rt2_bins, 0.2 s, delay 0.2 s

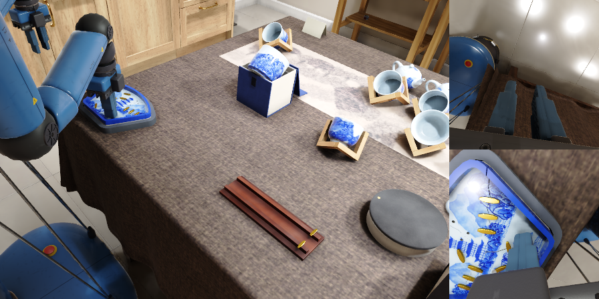R 346 13 814, -1 0 -100, -82 -57 0, 0. L 330 399 857, 0 0 -100, 98 21 0, 22. Base. Camera 22 -744 1383, 53 53 -66, 73 -68 4

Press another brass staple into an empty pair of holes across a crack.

0 133 130 142 128 128 128 255 128 128 128 128 128 128 195 128 128 128
